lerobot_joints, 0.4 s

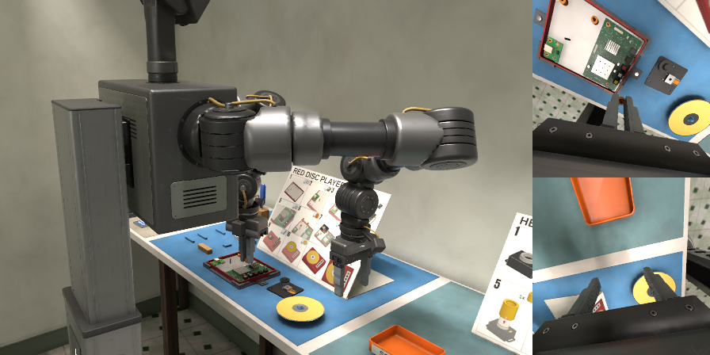R joints 93 35 -117 126 -67 -13 82, 399 -239 102, 0 0 -100, -100 -9 0, 76. L joints 89 -4 -118 130 -68 -19 62, 289 58 86, 0 0 -100, 36 -93 0, 11. Torso joints 796. Base. Camera -322 -976 622, 53 81 -25, 84 -54 1
{"right_j1.pos": 92.5, "right_j2.pos": 34.7, "right_j3.pos": -117.2, "right_j4.pos": 125.6, "right_j5.pos": -67.4, "right_j6.pos": -13.0, "right_j7.pos": 82.5, "right_grip.pos": 69, "left_j1.pos": 89.4, "left_j2.pos": -3.9, "left_j3.pos": -118.4, "left_j4.pos": 130.3, "left_j5.pos": -67.9, "left_j6.pos": -18.7, "left_j7.pos": 62.1, "left_grip.pos": 10, "t1.pos": 796.0, "forward.pos": 0.0, "left.pos": 0.0, "turn_left.pos": 0.0}

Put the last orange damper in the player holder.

{"right_j1.pos": 92.5, "right_j2.pos": 34.7, "right_j3.pos": -117.2, "right_j4.pos": 125.6, "right_j5.pos": -67.4, "right_j6.pos": -13.0, "right_j7.pos": 82.5, "right_grip.pos": 69, "left_j1.pos": 89.5, "left_j2.pos": 13.8, "left_j3.pos": -122.3, "left_j4.pos": 138.3, "left_j5.pos": -67.4, "left_j6.pos": -24.2, "left_j7.pos": 39.4, "left_grip.pos": 0, "t1.pos": 796.2, "forward.pos": -0.2, "left.pos": 0.0, "turn_left.pos": 0.0}
